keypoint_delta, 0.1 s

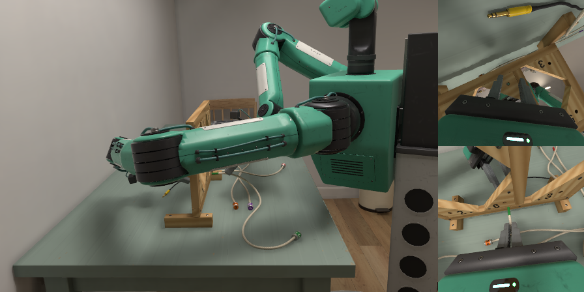R 14 354 1067, -63 77 6, 9 -1 100, 4. L -117 363 1074, 86 45 24, 7 -57 82, 36. Base. Camera 1243, -1 25 97, 100 5 0

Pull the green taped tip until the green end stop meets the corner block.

R499500499501500505500500496 L501500500 B500500500
